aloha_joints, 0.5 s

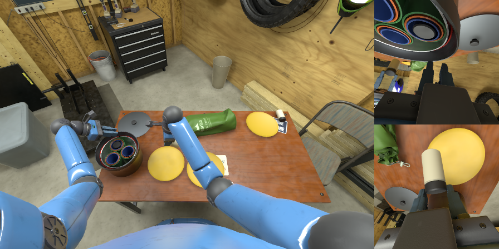R joints -34 24 90 7 -103 118, 510 101 188, 10 21 -97, -98 -12 -13, 41. L joints 37 27 71 47 -103 90, 566 384 171, 34 -65 -68, 89 47 0, 16. Torso joints 732. Base. Head 0 54. Camera 104 0 875, 59 0 -81, 0 -100 0
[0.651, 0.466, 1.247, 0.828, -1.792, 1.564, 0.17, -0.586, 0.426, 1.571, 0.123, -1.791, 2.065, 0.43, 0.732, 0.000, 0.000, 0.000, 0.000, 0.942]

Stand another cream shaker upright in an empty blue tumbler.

[0.651, 0.465, 1.248, 0.829, -1.792, 1.564, 0.17, -0.683, 0.539, 1.439, 0.456, -1.519, 2.302, 0.33, 0.732, 0.000, 0.000, 0.000, 0.001, 0.942]
